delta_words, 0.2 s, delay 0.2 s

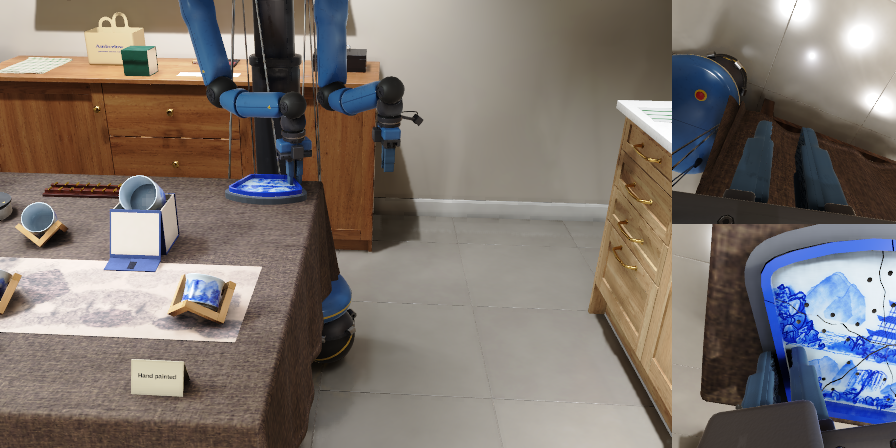R -120 702 1815, 0 100 0, -94 0 -34, 15. L 153 657 1811, 0 100 0, 13 0 -99, 22. Base. Camera 1515, 0 42 91, 100 0 0

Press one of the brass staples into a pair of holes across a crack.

R up 7 tipaway 0 open 3 B500500500
